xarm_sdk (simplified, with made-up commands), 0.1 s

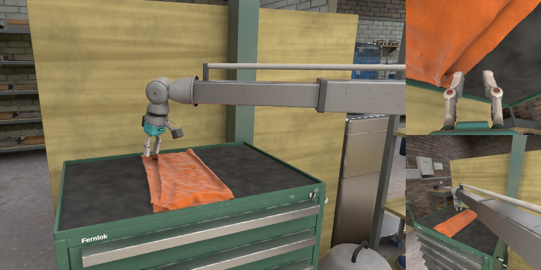R 879 742 1024, 24 7 -97, -33 94 -1, 26. Camera 56 1113 1306, 80 -55 -25, -56 -83 0
arm.set_servo_cartesian([879.3, 741.6, 1023.8, -179.4, 14.3, -160.5])
arm.set_gripper_position(319)

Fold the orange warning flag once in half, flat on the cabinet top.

arm.set_servo_cartesian([922.7, 722.5, 1026.4, -179.6, 17.0, -161.3])
